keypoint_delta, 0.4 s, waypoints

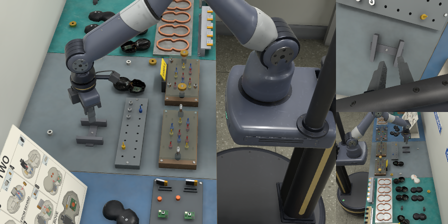R -224 995 894, 0 100 0, 46 0 -89, 24. Base. Camera 1902, 0 74 67, 100 0 0

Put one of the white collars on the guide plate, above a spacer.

R383514506519500505479500495 B500500500
